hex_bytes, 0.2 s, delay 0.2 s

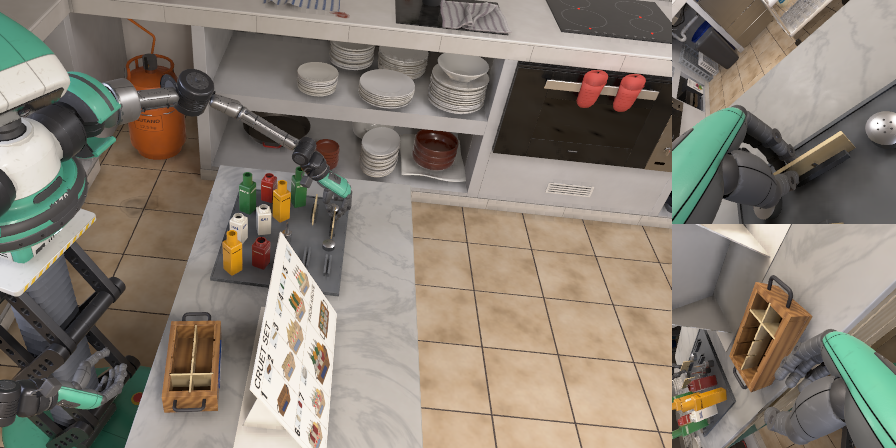R -362 1093 782, 30 7 95, 63 74 -26, 30, tips 15 24 125, 21 70 125, 4 69 125, -12 70 122, -28 72 109. L 100 1188 1406, -1 100 1, -100 -1 8, 0, tips 15 -38 124, 24 -52 125, 7 -52 125, -10 -40 64, -21 -40 57. Base. Camera 1232, 6 66 75, 100 -9 0

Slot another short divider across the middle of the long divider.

800800800800800800AF480080080080080080080080080080080080080080080080680567D7FF7FF847FFF8008008008008008008008008008018017E07F88017F1800800800
